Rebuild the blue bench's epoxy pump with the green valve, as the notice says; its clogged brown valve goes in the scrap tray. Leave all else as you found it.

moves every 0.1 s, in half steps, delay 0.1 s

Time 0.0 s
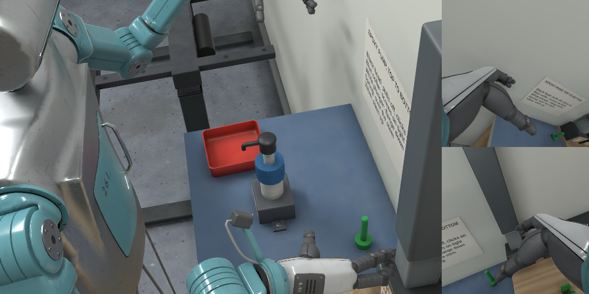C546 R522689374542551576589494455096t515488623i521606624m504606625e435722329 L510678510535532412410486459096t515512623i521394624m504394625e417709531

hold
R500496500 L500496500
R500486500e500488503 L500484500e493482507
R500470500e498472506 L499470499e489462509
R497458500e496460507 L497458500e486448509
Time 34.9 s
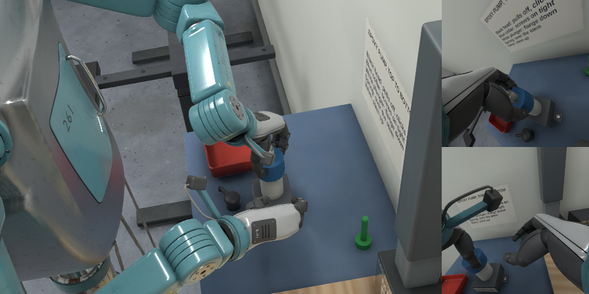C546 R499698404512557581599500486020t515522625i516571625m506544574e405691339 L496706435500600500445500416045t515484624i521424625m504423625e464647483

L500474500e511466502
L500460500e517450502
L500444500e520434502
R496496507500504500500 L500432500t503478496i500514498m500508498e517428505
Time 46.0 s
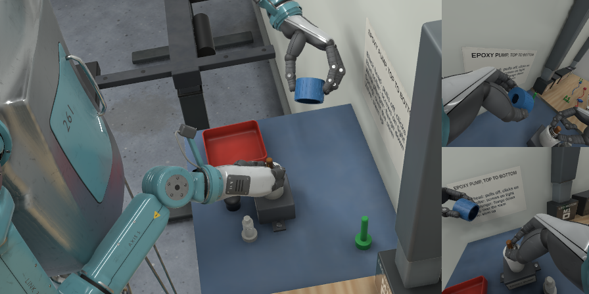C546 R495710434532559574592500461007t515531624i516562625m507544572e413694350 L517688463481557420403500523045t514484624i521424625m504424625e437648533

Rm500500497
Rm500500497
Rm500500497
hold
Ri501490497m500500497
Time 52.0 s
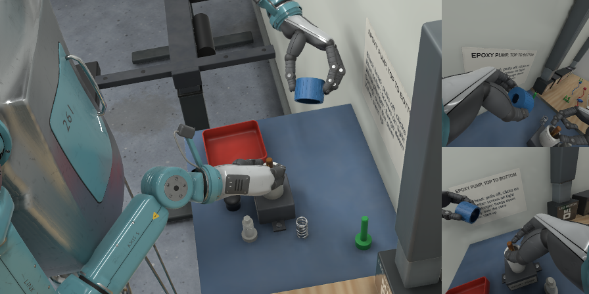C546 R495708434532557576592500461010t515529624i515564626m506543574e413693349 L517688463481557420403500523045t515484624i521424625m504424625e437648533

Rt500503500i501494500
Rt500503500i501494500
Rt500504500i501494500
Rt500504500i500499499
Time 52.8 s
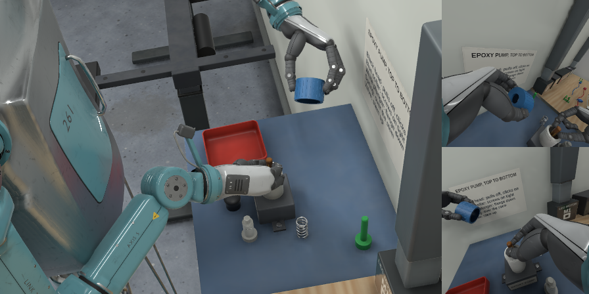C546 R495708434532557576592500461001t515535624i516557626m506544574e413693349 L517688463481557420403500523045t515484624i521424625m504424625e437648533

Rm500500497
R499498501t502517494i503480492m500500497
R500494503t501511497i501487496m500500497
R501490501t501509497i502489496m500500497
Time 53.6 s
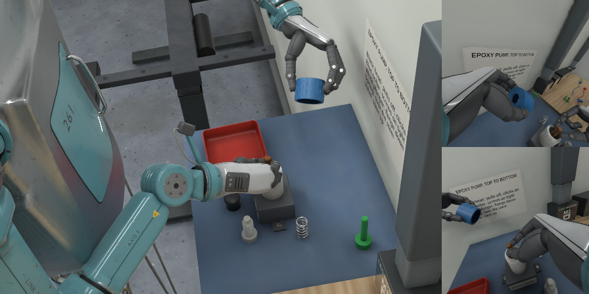C546 R495706434532557576592500461001t513534624i516555626m506544566e414693350 L517688463481557420403500523045t515484624i521424625m504424625e437648533

R499438499t505518494i504481492e519498503
R499424499t505520493i503479491m500501498e534496498
R499418501501498499500t506520492i504478490e552492493
R492434515501494499500t506521492e548492503
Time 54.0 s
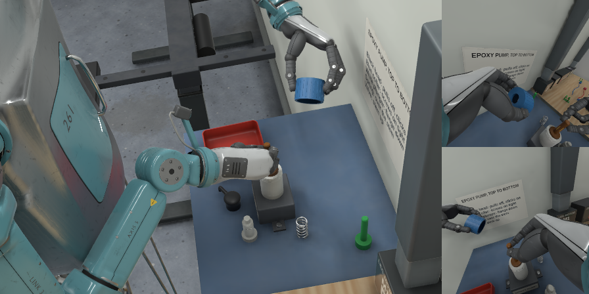C546 R495693434532557576592500461000t514534624i517554626m506544563e420693350 L517688463481557420403500523045t515484624i521424625m504424625e437648533

R485468535499490501500e531496519
R480500562499484501500e516500533
R473526585500480500500e509502538
R468546594500476500500e504502538
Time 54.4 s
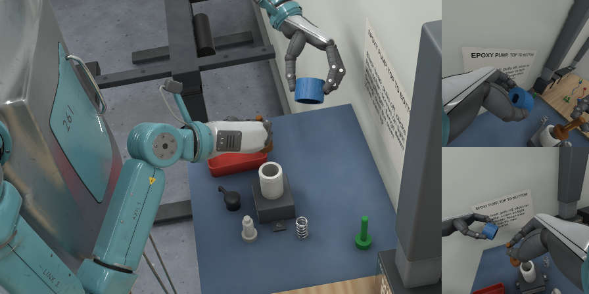C546 R491688443525557578595500469000t514534624i518554626m506545563e425692355 L517688463481557420403500523045t515484624i521424625m504424625e437648533

R467558591500474500500e504500535
R471568584500476500500e505498528
R475578574500476500500e507498522
R481574552500480500500e505498515
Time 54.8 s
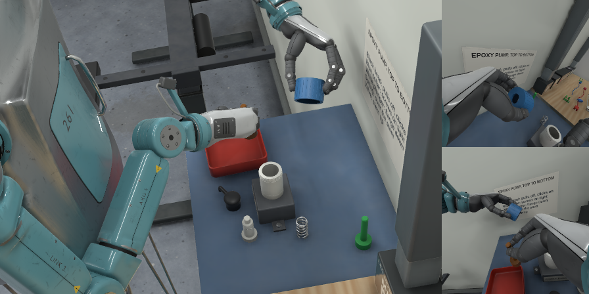C546 R484700462512557581599500486000t514534624i518554626m506545563e426692362 L517688463481557420403500523045t515484624i521424625m504424625e437648533

R490558526501486501500e504500504
R498536509e503500500 Lm500507499
R500516500500498500500
hold
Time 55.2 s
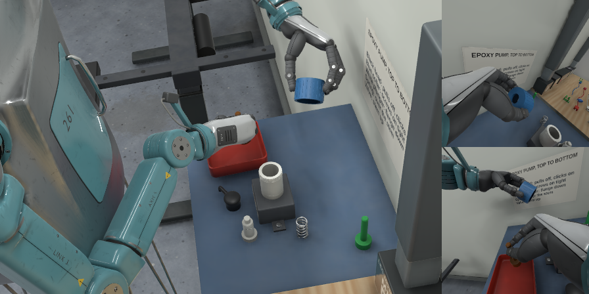C546 R482711467505556582600500494000t514534624i518554626m506545563e426692362 L517688463481557420403500523045t515484624i521424625m504423625e437648533

Rt506521492i503479491
hold
R500502500
R500512500
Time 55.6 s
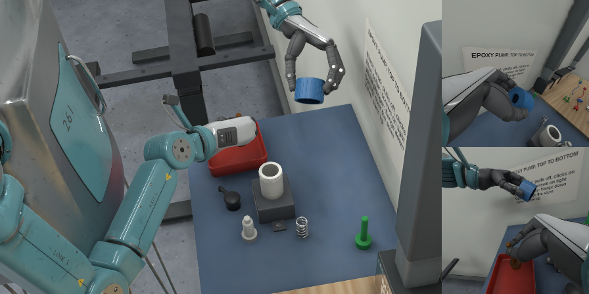C546 R482711467505557582600500494000t517534624i516554626m506545563e426692362 L517688463481557420403500523045t515484624i521424625m504423625e437648533

R500522500
R500536500
R500546500t501521492i504480491
R500542500
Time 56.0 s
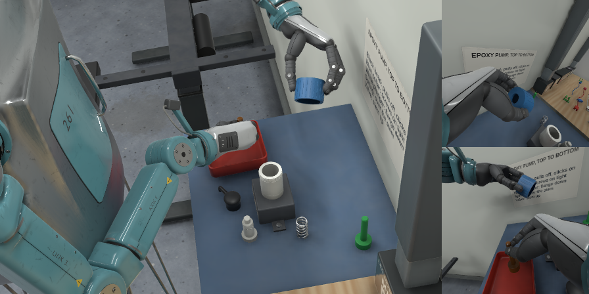C546 R482716467505557582600500494000t518534624i516554626m506545563e424693363 L517688463481557420403500523045t515484624i521424625m504423625e437648533

R500528500
R500514500
R500510500
hold
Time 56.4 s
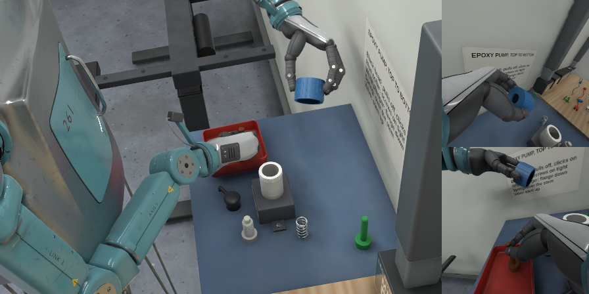C546 R482721467505557582600500494000t517534624i516554626m506545563e423693364 L517688463481557420403500523045t515484624i521424625m504423625e437648533

hold
hold
R500504500t500511497i502489496
R500502500t500501500i500499500
Rt500499500i500501500
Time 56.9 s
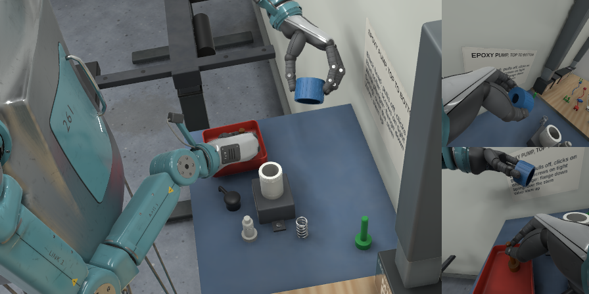C546 R482722467505556582600500494001t517534624i516555626m506545563e423693364 L517688463481557420403500523045t515484624i521424625m504423625e437648533

Rt500499500i500501500
Rt500498499i500502499
Rt500498499i500503499
Rt499494500i499510499m500498503
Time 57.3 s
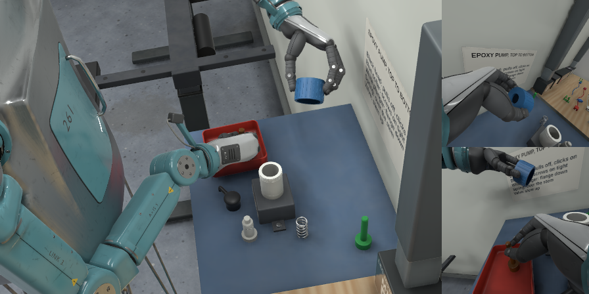C546 R482722467505557582600500494004t518531624i516557626m506545563e423693364 L517688463481557420403500523045t515484624i521424625m504423625e437648533

Rt498494500i499508500m500497505
Rt498498500i499505500m500500505
Rt499502500m500500504
Rt499503500
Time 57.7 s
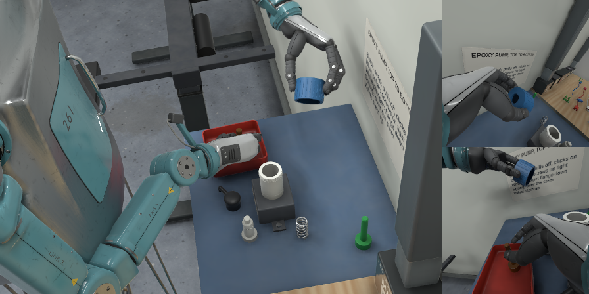C546 R482722467505557582600500494012t516527624i515565625m507543568e423693364 L517688463481557420403500523045t515484624i521424625m504423625e437648533

Rm500500502
Rm500500502
Rm500500502
Rt500498500i500502500m500500502
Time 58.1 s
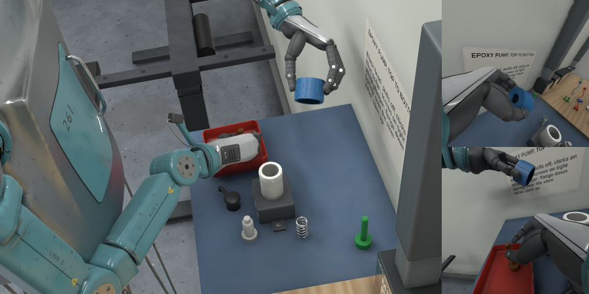C546 R482722467505557582600500494010t515529624i515565625m507543570e423693364 L517688463481557420403500523045t515484624i521424625m504423625e437648533

R498494493t500497500i500503500m500500502
R497486482i500502500m500500502 Lt501478496i499514498m501508498
R503472460500506500500m500500502e499500465
R511454443500518500500m500501502e488502462
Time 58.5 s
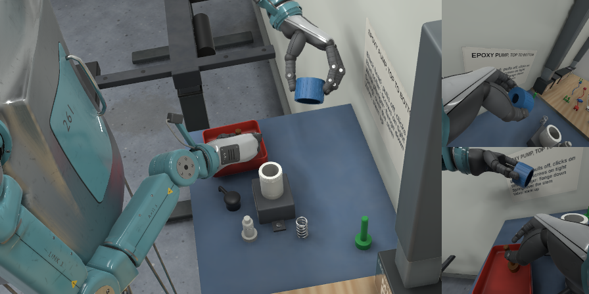C546 R482720465505557582600500494013t515527624i515567625m507543573e423693360 L517688463481557420403500523045t515483624i521424626m504423625e437648533

R523444429500526500500
R532440422500530500500
R540446418500532500500
R546452418500532500500e489500479
